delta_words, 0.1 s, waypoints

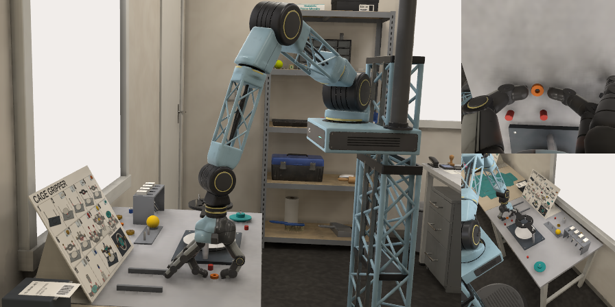R -30 570 1419, 0 100 -1, -100 0 5, 33, tips 0 -29 158, 30 125 157, 0 27 160, -30 124 157. Base. Camera 574, 0 15 99, 100 -3 0

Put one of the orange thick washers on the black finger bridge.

R down 1 cw 1 close 13t500508500i500500500m500493500r500500500 B500500501
